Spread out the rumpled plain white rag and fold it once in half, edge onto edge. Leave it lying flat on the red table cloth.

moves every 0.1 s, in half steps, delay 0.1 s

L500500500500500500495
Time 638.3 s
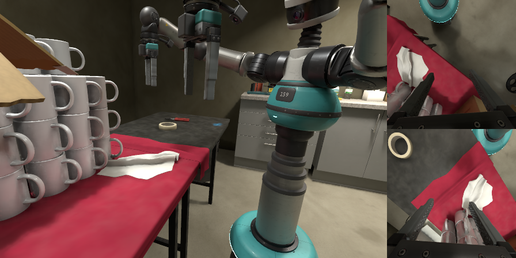C516 R457511441500600500545500411080e505472484 L502512349500600500545500411080e563462324

L487510511500492504500
L464524530501482510489
L443540548502470517500
L428552558503460523491
L424560560504458525500
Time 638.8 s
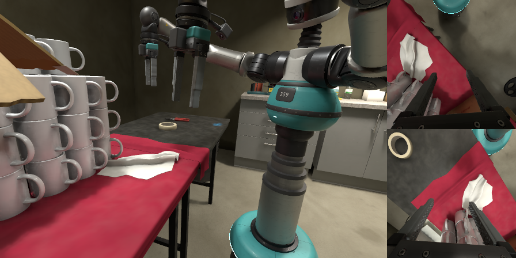C516 R457511441500600500545500411080e505472484 L493519356491600500559505419062e560464326

L422562559504456525492
L422564559504456525500
L425568558503456527491
L428572553503456527500
L433578549503456527491e461532560
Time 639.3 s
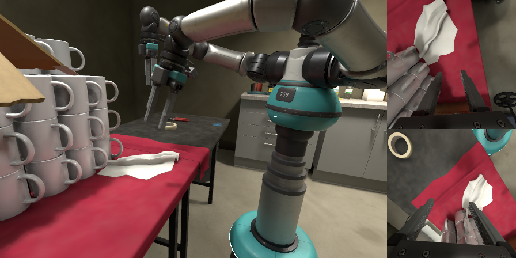C516 R457511441499600500545500411080e505472484 L472536372469595495583524450041e548471337

L441586542504456525500
L450592536504456525496
L464586523502462524500
L479572513501468519500
L489546503502480513500
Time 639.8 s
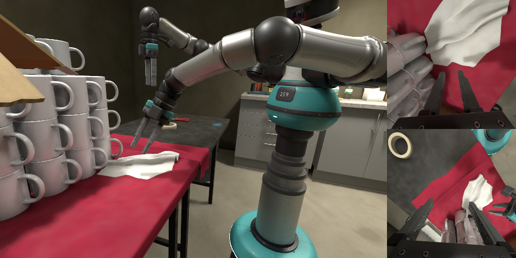C516 R457511441499600500545500411080e505472484 L460559382454587482589544484028e539483354

L496520500501492505500
hold
hold
L500504500500498500500
L498534499504488500500
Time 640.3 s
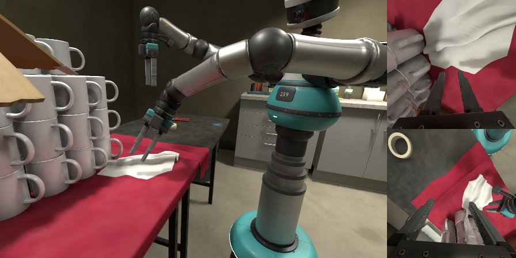C516 R457511441500600500545500411080e505472484 L459564382452585480588547490028e538487357

L498564499509478501500
L500558500507484500500
L500534500
L500514500
hold
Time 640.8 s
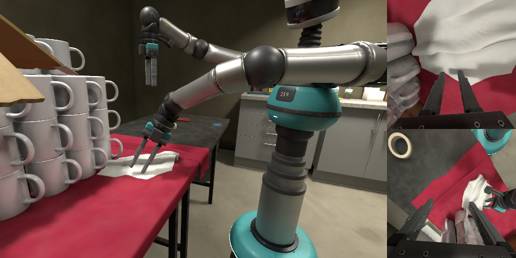C516 R457511441499600500545500411080e505472484 L458574382454586478588547502028e537495360

hold
R509512480497494501496 L496508484500502500500
R518524457495486504490 L491506463500506500500
R528536435492480507500 L487506439500510500500
R534544420489474507494 L485506427500512500500
R538550414489472507500 L483506421498514499500
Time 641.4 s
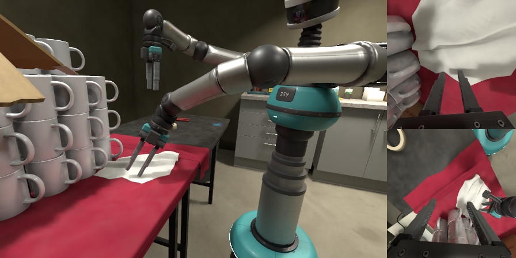C516 R461515433497600497553499415070e505474485 L456574375453586480588547498028e538495356

R538550414489472507493 L481506420499514497500
R539554416488472509500 L482506418498514499500
R538556418488472509494e489516482 L483506421500514500500
R537558420488472509500e489516480 L483506421500514500500
R537560420489472507493e487520474 L483506421500514500500
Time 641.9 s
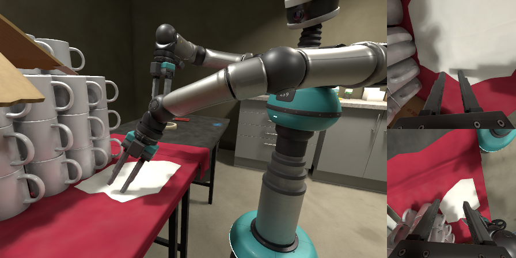C516 R471530410491598485573496432051e502479481 L452574355451586486587547487028e541498346

R535564423489472507500 L486506432498512499500
R533568427488472509494 L491504451499510497500
R532572433488472509500 L503490474497506489500
R531576437489472507494 L522474494496502479500
R528582443488472509500 L561468510495502465500
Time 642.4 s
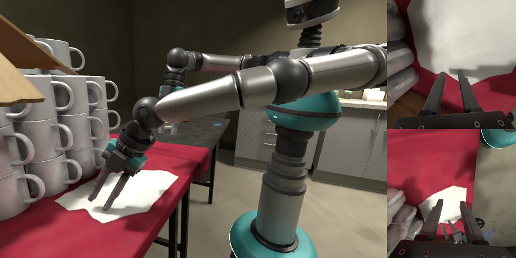C516 R481548389489595472589497454038e498487473 L449573341454588490587544479028e542502346

R524582449488474509496 L602476515494502450500
R518570464490478506500 L614490515491500447500
R510556478493482505500 L602500515493500452500
R503530490 L562504508496500470500
R502510497499498502500 L522502501500500488500
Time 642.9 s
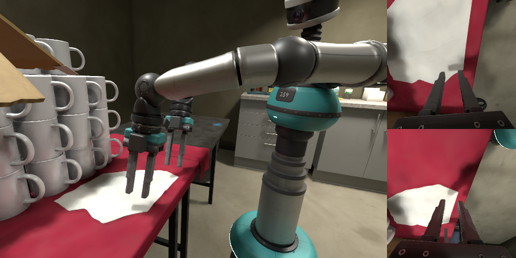C516 R487567377491592461597499475028e497498467 L472569344491598485597505477028e542493343

hold
L502500501
hold
hold
R499508497 L500512500503502499500
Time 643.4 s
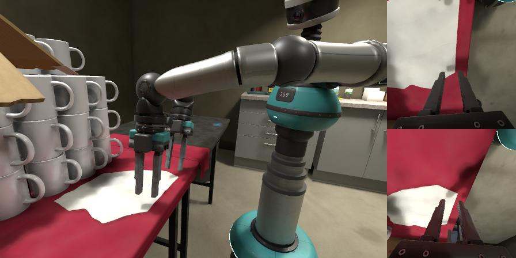C516 R487569377490591461597500476028e497499467 L475569344496599485597500477028e542493343

R501516494500502500500 L501524498505504499500
R501522494500504500500 L500528500506504497500
R500522496500504500500e499504490 L500526500505502499500
R501524498 L499526502504502500500
R500520500 L500524500
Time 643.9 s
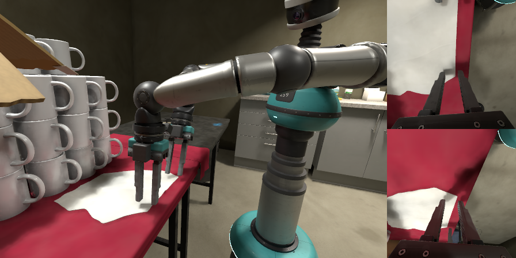C516 R487573376490591461597500474028e497500465 L475574344497599489597500474028e542497345

R501516503 L500514500
hold
hold
R498508503501500498472 L497504501498500499472
R498506503
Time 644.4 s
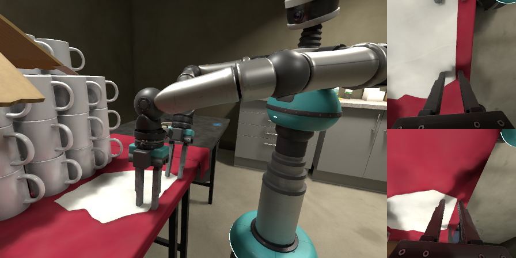C516 R487575376489591460597501474028e497501465 L475577344497599490596501474028e542499345

hold
R502506501 L501504498501500498500
hold
hold
hold
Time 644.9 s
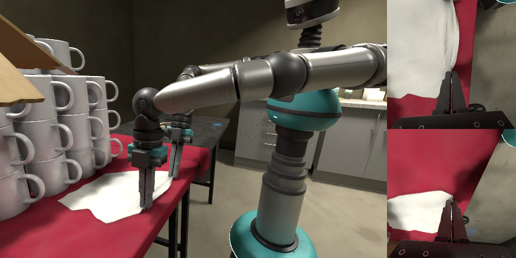C516 R486575376489591460597500474002e497501465 L475577344497599490596500474002e541500346

R502504501 L503502499
R507490500504500498500 L505488499503498499500
R512474495508500498500 L512472495505498499500
R520456489510498499500 L523456488508498498500
R530450485511496497500 L535450483511498497500
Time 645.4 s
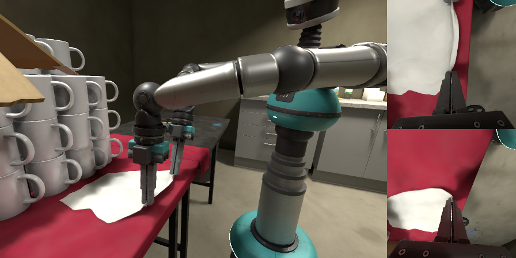C516 R488571375490593464597500474002e497499463 L477573344498600492597500474002e543497343

R533456482511496497500 L539456481511498497500
R533468482509498496500 L535468483509498496500
R519484490 L522484490
R506494497 L506494497
hold
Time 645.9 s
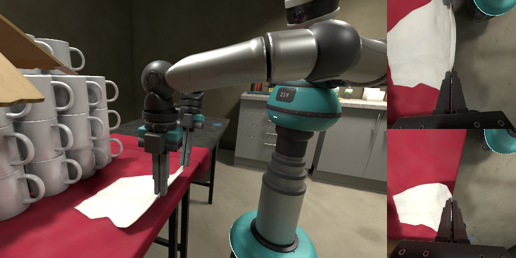C516 R495562372493595470597500476002e496493457 L485564340500600500597500476002e550490330

hold
R482488503500502504500 L485490503500500507500
R461478512499504506500 L466478511501500514500
R436476519498506508500 L444476516500500521500
R417484524498508511500 L425482522498500524500
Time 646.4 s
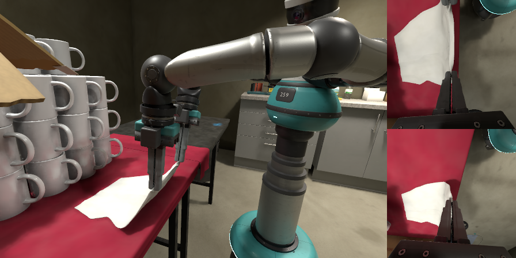C516 R490559373489595470597503474002e496492458 L480561341493600500597507476002e549489331

R412496525499510513500 L417494524498500527500
R411508527499510513500 L416508526499500530500
R413522526499510513500 L422522524499500530500
R415532527499510513500 L425532522497500529500
R422546524498510515500 L434546518497500529500
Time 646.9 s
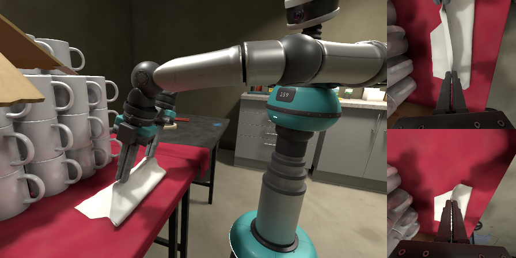C516 R466561380476592470593513466002e496493463 L458563348469595499592530476002e543493341

R433556519497508512500 L445554515498502527500
R456552512498506511500 L462548510499502522500
R477536508500504507500 L479534504500500516500
R494518503500504504500 L493518500
R497506501499502502500 L498506499
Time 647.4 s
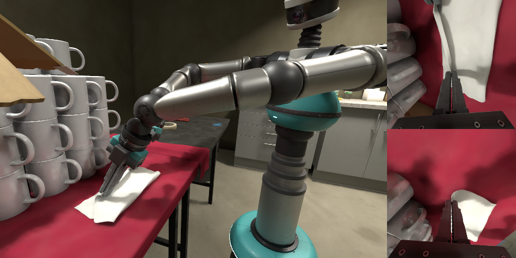C516 R453572384466590471589521460002e497499462 L448574351451587498585547475002e542503348

L499500502
hold
R500500500500500500518 L500500500500500500518
R500498500 L498498499
R497498501 L497498501
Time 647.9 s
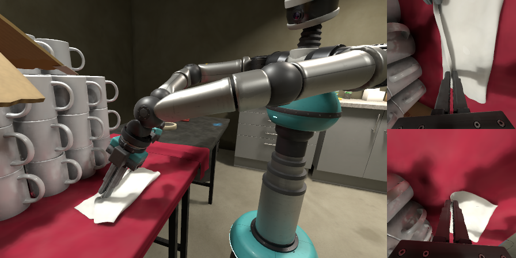C516 R453573384466589471589521460009e497500462 L447574351451587498585547475009e541504348

R497496501 L497498501
R497494501500500500506 L497496501500500500506
R499480502 L497482501
R502466504500500500515 L500466500500500500515
R523450504 L518448492
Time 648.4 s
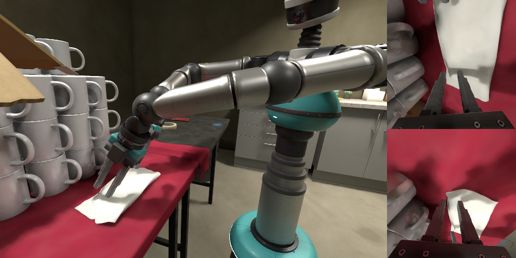C516 R453570384466589471589521459030e497499463 L446571351451587498585547475030e541503349

R548440505500500500520e502462524 L539440483500500500520e529434422
R567442504 L559444478
R576456504501500498519 L568456479500500500519
R583468504 L574466476
R586472503500500500516 L576470477501500498516
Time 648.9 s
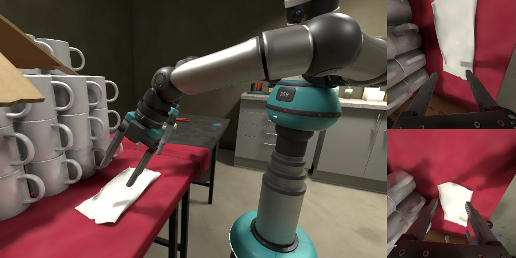C516 R468556386466589471589521459068e497491469 L460558346451587498584547475068e550488330

R580476502500500500500 L573478477
R568482502 L561484482
R538492501 L536492489
R513498501
hold
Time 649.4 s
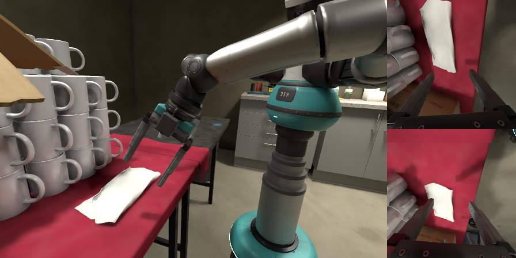C516 R484551387465589471589521459079e498488471 L475553341451587498585547475080e563481317

hold
hold
hold
hold
hold
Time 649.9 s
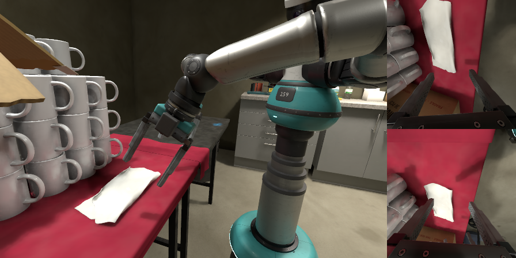C516 R484551386466589471589521459079e498488471 L474553341451587498585547475080e563481317

hold
hold
hold
hold
hold
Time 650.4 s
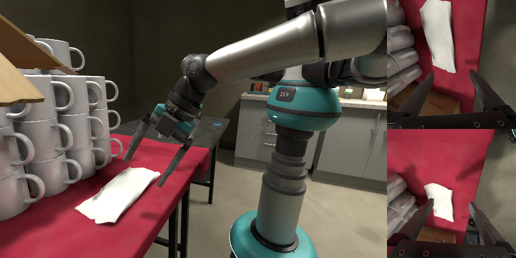C516 R484551386466589471589521459079e498488471 L474553341451587498585547475080e563481317

done
